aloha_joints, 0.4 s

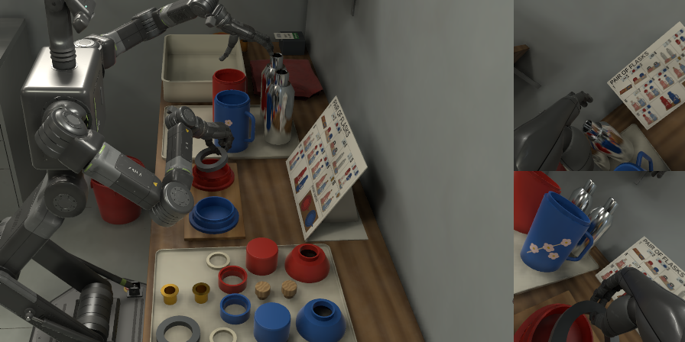R joints 52 9 -73 109 11 -78 55, 427 127 124, 24 14 -96, 83 48 27, 8, tips 14 33 124, 24 56 126, 6 56 124, -10 43 56, -22 42 51. L joints 90 61 -59 108 68 -82 39, 515 287 369, 17 -2 -99, -98 8 -17, 96, tips 15 33 109, 21 -127 110, 3 -128 111, -13 -128 107, -30 -122 87. Torso joints 317. Base. Camera 341 -1526 1181, 10 82 -57, 99 -10 4
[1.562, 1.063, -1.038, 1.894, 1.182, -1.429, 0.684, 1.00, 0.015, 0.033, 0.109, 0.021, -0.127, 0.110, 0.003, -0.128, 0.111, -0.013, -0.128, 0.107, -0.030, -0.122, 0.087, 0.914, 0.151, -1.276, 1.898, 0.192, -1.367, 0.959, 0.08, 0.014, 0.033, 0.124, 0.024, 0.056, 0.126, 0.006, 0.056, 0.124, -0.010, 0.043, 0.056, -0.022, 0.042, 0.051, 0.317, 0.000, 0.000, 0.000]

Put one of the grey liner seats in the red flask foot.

[1.563, 1.062, -1.038, 1.894, 1.183, -1.430, 0.685, 1.00, 0.015, 0.033, 0.109, 0.021, -0.127, 0.109, 0.003, -0.127, 0.112, -0.013, -0.128, 0.107, -0.030, -0.123, 0.086, 0.895, 0.123, -1.295, 1.846, 0.147, -1.329, 0.971, 0.00, 0.016, 0.048, 0.120, 0.022, 0.047, 0.122, 0.006, 0.052, 0.122, -0.011, 0.043, 0.056, -0.021, 0.042, 0.051, 0.317, 0.000, 0.000, 0.000]
